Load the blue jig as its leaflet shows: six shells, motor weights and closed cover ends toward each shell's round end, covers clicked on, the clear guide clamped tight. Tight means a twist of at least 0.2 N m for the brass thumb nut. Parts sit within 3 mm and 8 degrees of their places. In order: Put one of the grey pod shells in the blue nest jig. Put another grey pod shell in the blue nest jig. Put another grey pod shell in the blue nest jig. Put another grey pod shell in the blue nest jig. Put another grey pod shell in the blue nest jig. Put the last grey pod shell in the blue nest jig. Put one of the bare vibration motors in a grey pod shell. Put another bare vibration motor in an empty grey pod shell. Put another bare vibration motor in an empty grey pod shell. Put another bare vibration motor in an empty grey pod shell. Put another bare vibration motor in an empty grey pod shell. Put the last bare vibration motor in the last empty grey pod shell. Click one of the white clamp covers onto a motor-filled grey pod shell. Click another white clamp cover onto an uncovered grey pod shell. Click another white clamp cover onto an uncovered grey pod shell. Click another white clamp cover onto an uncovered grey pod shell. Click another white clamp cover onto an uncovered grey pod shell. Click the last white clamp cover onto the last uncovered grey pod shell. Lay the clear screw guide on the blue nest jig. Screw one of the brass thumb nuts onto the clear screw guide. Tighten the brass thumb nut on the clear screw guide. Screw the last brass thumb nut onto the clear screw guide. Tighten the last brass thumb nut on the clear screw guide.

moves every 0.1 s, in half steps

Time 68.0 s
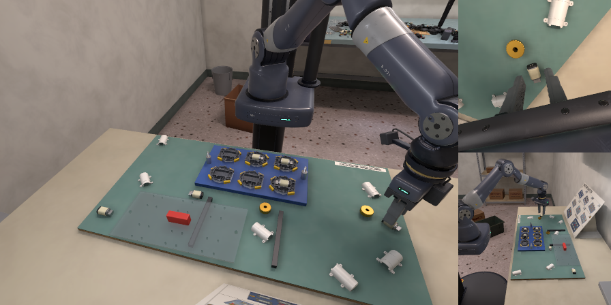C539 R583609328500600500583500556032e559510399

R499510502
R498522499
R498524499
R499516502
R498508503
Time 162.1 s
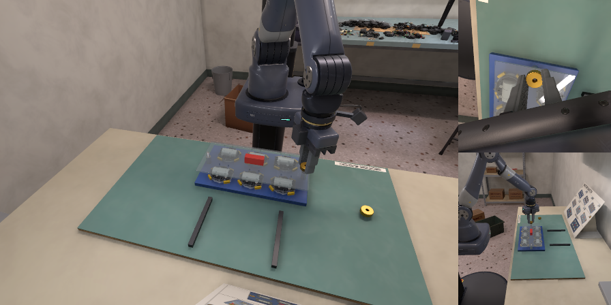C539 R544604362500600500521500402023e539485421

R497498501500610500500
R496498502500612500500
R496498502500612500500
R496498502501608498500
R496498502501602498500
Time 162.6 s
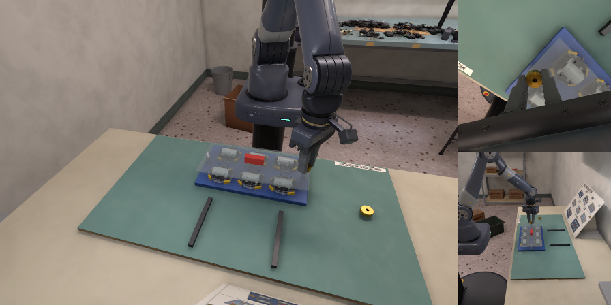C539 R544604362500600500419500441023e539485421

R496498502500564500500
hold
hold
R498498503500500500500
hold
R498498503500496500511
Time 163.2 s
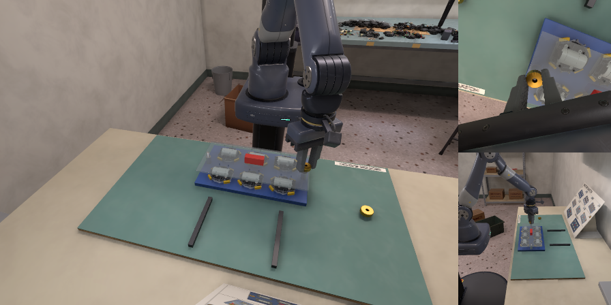C539 R544604362500600499406500466023e539485421

R498498503500476500500
R498498503500452500500
R499500502500424500500
R499500502500402500500
R499500502500392500500
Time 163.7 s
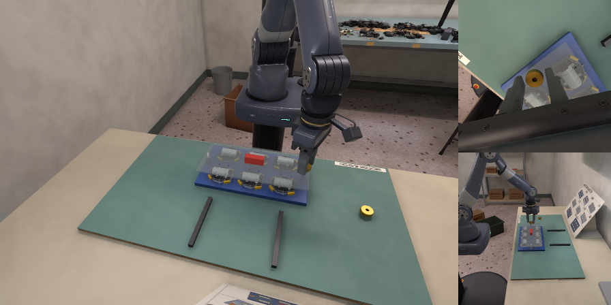C539 R544604362500600500446500416034e539485421

R499498502500388500500
R499498502499388502500
R499498502498390499500
R499498502498392499500
R497500501500390500500
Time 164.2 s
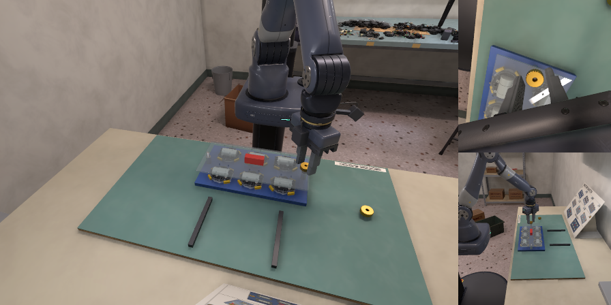C539 R544604362500600500546500411034e539485421

R499500502500390500500
R499498502500390500500
R499498502499390502500
R500498500498390499500
R499500502500390500500
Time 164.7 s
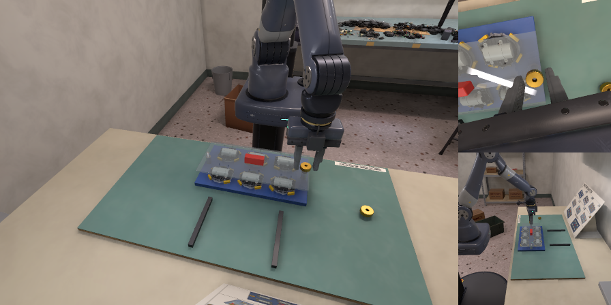C539 R544604362500600500600500495034e539485421

R497500501499390502500
R499498502500388500500
R499498502500392500500
R499498502498392499500
R499498502498390499500
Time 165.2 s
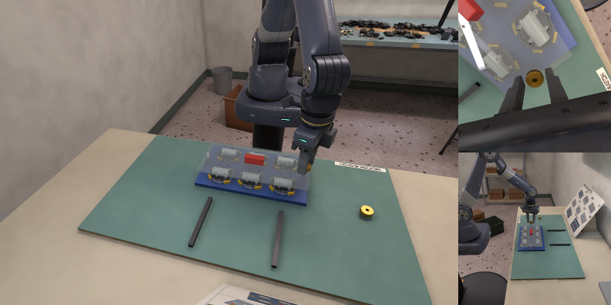C539 R544604362500600500561500579034e539485421

R499500502499392502500
R499500502499390502500
R499498502500390500500
R499498502500392500500
R499500502500392500500
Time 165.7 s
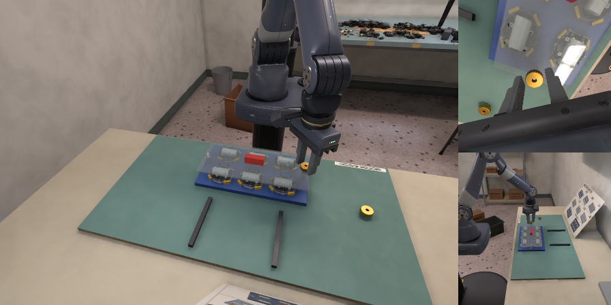C539 R544604362500600500463500593034e539485421

R499500502498392499500
R499498502498390499500
R499498502499396502500
R500498500499438502500
R500498500500478500500
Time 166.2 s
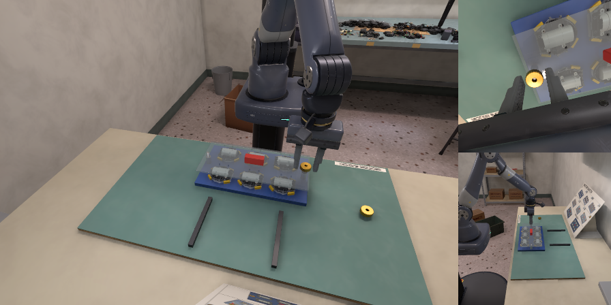C539 R544604362499600500404499528034e539485421

hold
hold
R499500502498524499478
R497500501498552499500
R497498501501578498500
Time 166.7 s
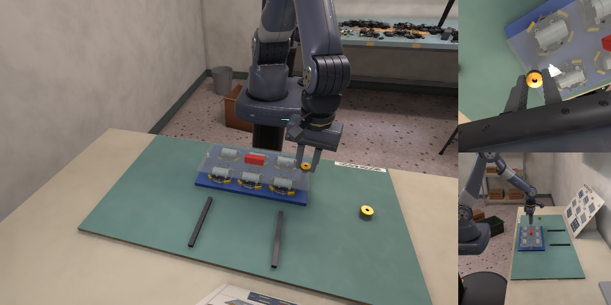C539 R544605362500600500415500552024e539485421

R498498503503598499500
R499498502500606500500
R499498502500610500500
R499498502500610500500
R499498502501612498500
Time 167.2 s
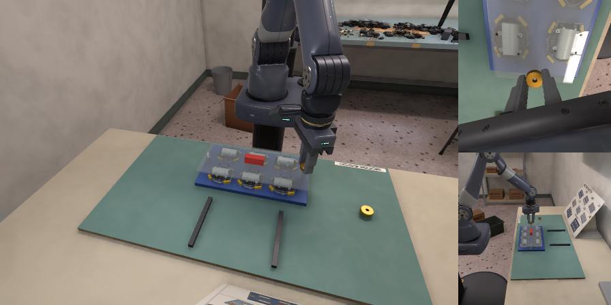C539 R544605362500600500500500600023e539485421

R499498502501610498500
R499498502501610498500
R499498502503612499500
R497498501503608499500
R497498501501610498500
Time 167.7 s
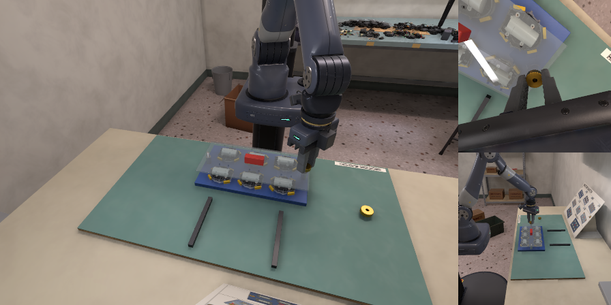C539 R544605362500600500586500551023e539485421

R497498501500608500500
R497498501500610500500
R497498501501610498500
R497498501501612498500
R497498501500610500500
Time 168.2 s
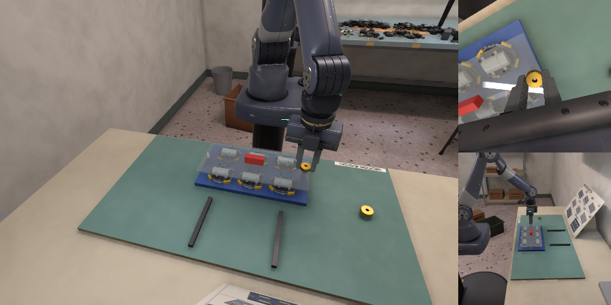C539 R544605362500600500587500450023e539485421

R497498501500610500500
R497498501500608500500
R497498501500612500500
R497498501500610500500
R497498501500608500500
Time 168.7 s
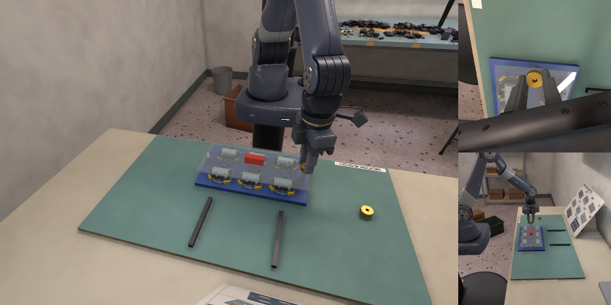C539 R544605362500600500501500400023e539485421

R497498501501612498500
R496498502501610498500
R496498502500608500500
R496498502502610501500
R496498502503600499500
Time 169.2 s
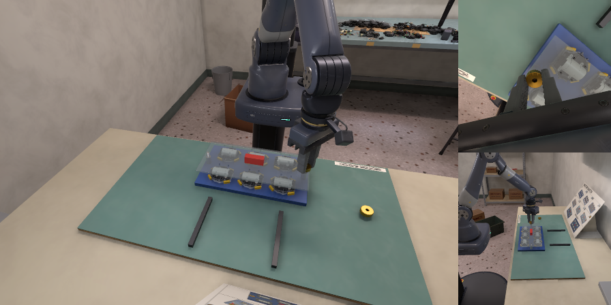C539 R544605362500600500414500449023e539485421

R496498502501562498500
R496498502500524500500
hold
hold
R496498502500476500511
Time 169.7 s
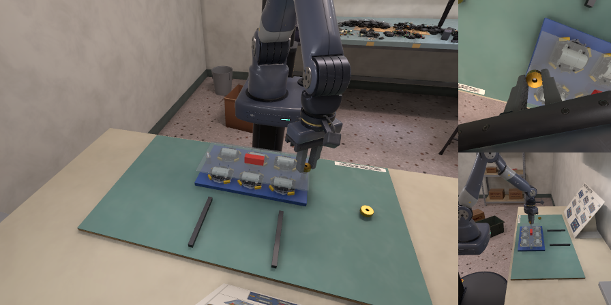C539 R544605362500600500406500467023e539485421

R496498502500448500500
R499498502500420500500
R499500502500400500500
R499500502499392502500
R499498502497392501500
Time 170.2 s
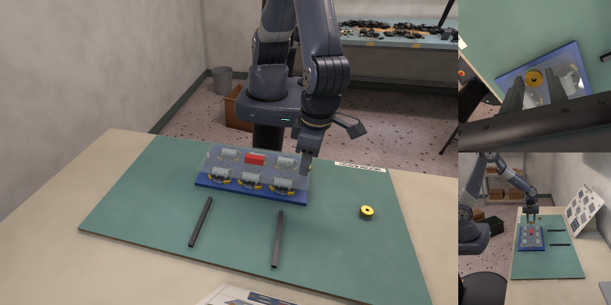C539 R544605362500600500466500406034e539485421

R499498502498392499500
R499498502500392500500
R499500502500390500500
R499500502500390500500
R499498502500388500500
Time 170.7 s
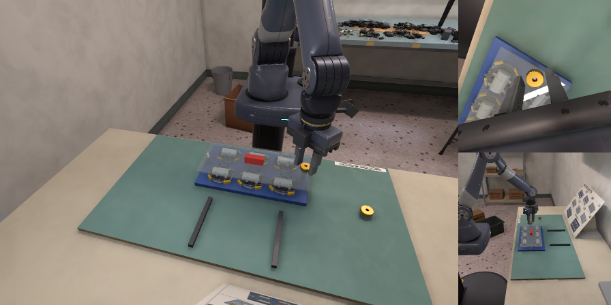C539 R544605362500600500564500424034e539485421

R499498502500388500500
R499498502500392500500
R499500502497392501500
R499500502497392501500
R499498502500392500500
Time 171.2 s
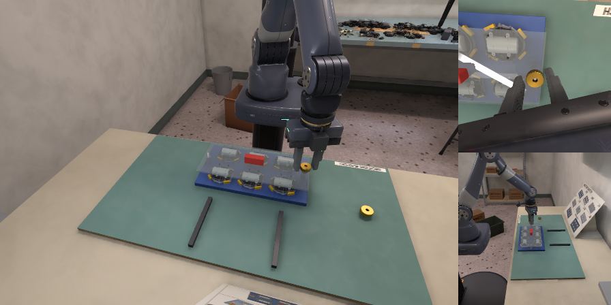C539 R544605362500600500598500517034e539485421

R499498502500392500500
R499500502500392500500
R499498502500388500500
R499498502499388502500
R497498501497390501500
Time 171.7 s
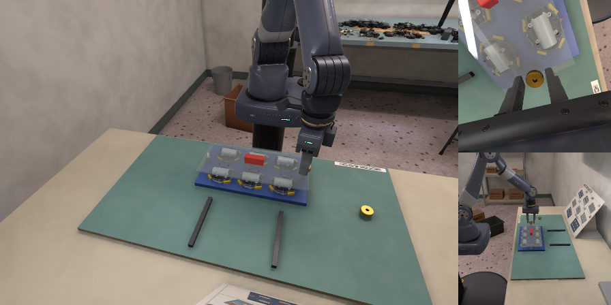C539 R544605362500600500534500594034e539485421

R500500500498390499500
R499500502500392500500
R499498502500392500500
R499498502500392500500
R499498502497390501500
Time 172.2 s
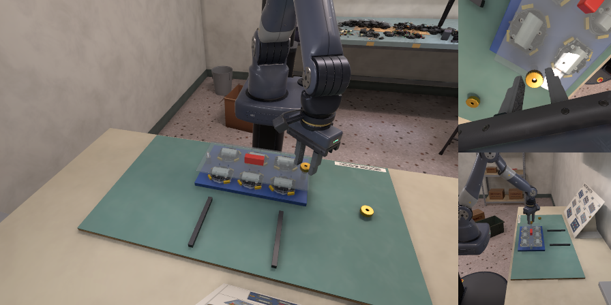C539 R544605362500600500437500577034e539485421

R499498502497390501500
R499498502500396500500
R499500502500436500500
R499500502500480500500
hold
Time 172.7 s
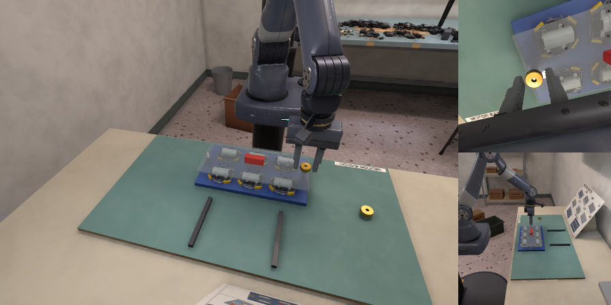C539 R544605362500600500404500528034e539485421

hold
R500498500498524499478
R500498500498550499500
R499500502500578500500
R499500502503600499500
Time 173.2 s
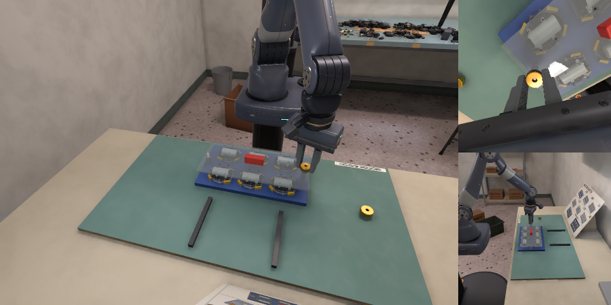C539 R544605362500600499419500559024e539485421

R499500502501608498500
R499500502500608500500
R500500500500610500500
R500500500501610498500
R500500500501608498500
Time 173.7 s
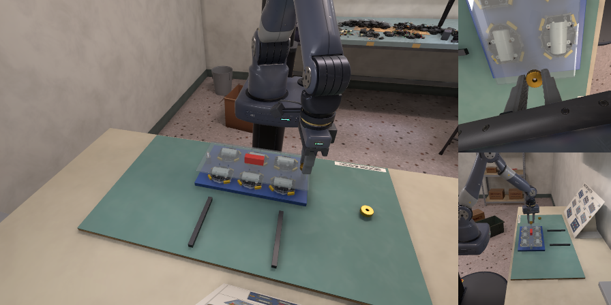C539 R544605362500600500520500598023e539485421

R500500500501610498500
R500500500501610498500
R500500500501612498500
R500500500501612498500
R498500499501610498500
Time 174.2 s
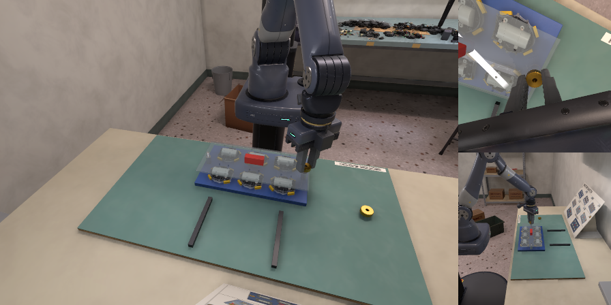C539 R544605362500600500591500541023e539485421

R498500499501608498500
R498500499501610498500
R498500499501610498500
R498500499500610500500
R498500499500608500500
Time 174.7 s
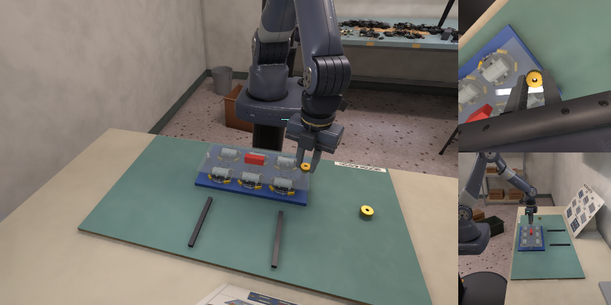C539 R544605362500600500575500433023e539485421

R498500499500610500500
R498500499500610500500
R498500499500610500500
R497500501500608500500
R497500501500608500500
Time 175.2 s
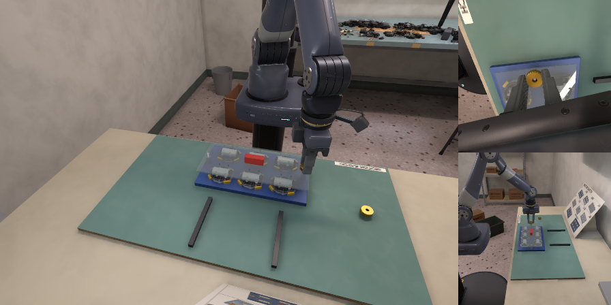C539 R544605362500600500480500402023e539485421

R497500501501610498500
R497500501501612498500
R497500501500610500500
R497500501500600500500
R497500501500562500500
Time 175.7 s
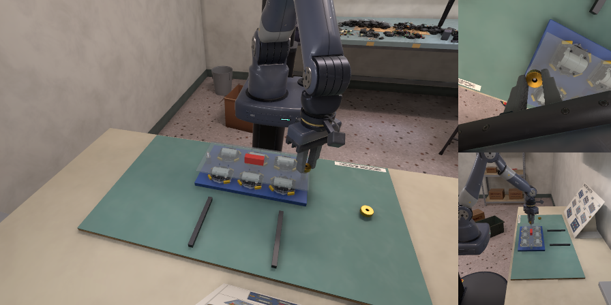C539 R544605362500600499407500462023e539485421

R497500501500522500500
hold
hold
R497500501500474500511
R497500501500448500500
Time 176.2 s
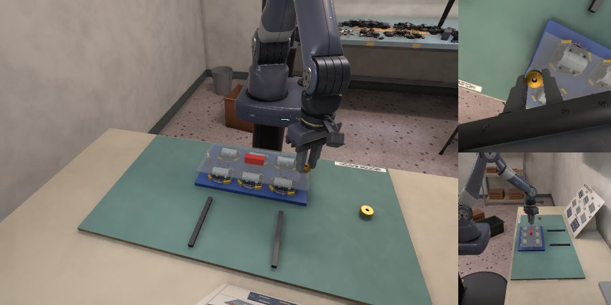C539 R544605362500600499409500460026e539485421

R499500502500422500500
R499498502500400500500
R499498502500392500500
R499498502500390500500
R499498502500390500500
